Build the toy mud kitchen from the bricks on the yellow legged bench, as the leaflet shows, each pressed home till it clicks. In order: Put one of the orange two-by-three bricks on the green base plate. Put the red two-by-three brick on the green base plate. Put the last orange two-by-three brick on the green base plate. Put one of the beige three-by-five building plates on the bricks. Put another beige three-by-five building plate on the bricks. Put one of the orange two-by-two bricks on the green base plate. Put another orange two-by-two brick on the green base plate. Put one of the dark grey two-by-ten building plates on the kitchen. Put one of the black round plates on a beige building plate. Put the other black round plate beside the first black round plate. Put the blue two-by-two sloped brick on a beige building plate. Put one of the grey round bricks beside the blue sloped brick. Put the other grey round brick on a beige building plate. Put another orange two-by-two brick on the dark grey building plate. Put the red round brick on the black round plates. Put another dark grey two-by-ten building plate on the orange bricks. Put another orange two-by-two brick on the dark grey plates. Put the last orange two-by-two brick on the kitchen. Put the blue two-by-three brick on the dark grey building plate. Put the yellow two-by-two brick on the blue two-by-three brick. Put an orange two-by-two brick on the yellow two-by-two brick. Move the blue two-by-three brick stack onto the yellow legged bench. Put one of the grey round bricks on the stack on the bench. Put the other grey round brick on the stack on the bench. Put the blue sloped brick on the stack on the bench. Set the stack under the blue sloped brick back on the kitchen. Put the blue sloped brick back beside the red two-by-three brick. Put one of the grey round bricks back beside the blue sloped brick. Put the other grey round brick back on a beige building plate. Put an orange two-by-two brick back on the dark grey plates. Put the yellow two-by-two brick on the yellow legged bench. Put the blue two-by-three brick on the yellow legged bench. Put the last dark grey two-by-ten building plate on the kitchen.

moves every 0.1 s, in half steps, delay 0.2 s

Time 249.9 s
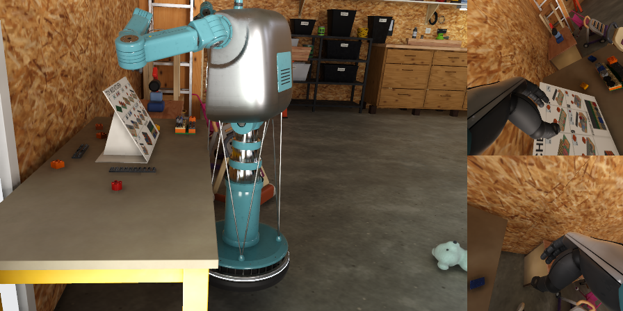C518 R440532795500600500413500549040t515519624i521574625m504574625e516527801 L402547665500600500552500415048t515485624i521422625m504422625e419524578

L441500403498488499500
L440500405498488499500
L442500406500488500500
L442502404500490500500
L442506404500490500500
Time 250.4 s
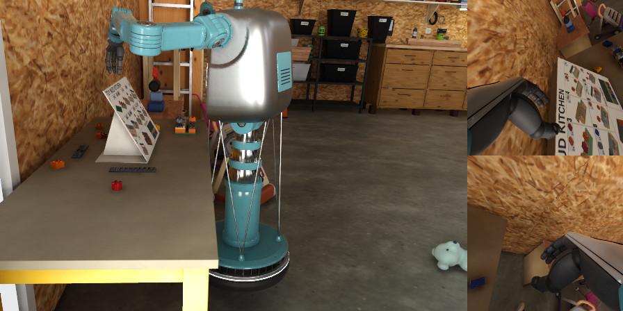C518 R440532795500600500413500549040t515519624i521574625m504574625e516527801 L386547639500600500561500421048t515485624i521422625m504422625e435512559

L442516406500488500500
L444528406500488500500
L447540410498488499500
L450552415497488501500
L453566424499488502500
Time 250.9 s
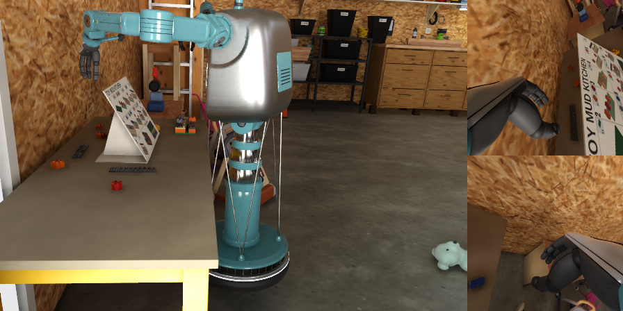C518 R440532795500600500413500549040t515519624i521574625m504574625e516527801 L371551614500600501569500427048t515485624i521422625m504422625e444503553

L457576430500490500500
L463586440498490499500
L467592445497488501500
L472596451499488502500
L474598456499488502500
